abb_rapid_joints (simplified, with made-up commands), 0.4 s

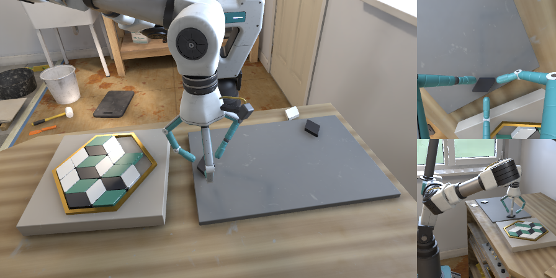R joints 139 35 -113 120 113 -75 132, 556 -86 12, 1 0 -100, 56 -83 0, 49, tips 0 -30 169, 27 15 169, -27 16 169. Torso joints 172. Base. Camera 994 -83 458, -77 1 -63, 5 100 -5
MoveAbsJ [138.5,34.7,-113.5,120.1,112.9,-74.9,132.2], v10, fine, tool0;
g_MoveTo 48.5;
Set_thumb [0.0,-30.4,168.7];
Set_index [26.5,15.0,168.8];
Set_middle [-26.9,15.6,168.6];
Set_torso [172.3];
Set_base [0.0,0.0,0.0];

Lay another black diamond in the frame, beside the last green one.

MoveAbsJ [137.1,34.8,-114.3,120.5,111.4,-73.9,132.5], v40, fine, tool0;
g_MoveTo 48.8;
Set_thumb [0.0,-30.4,168.8];
Set_index [26.3,14.8,168.7];
Set_middle [-26.7,15.6,169.3];
Set_base [-0.1,0.0,0.0];
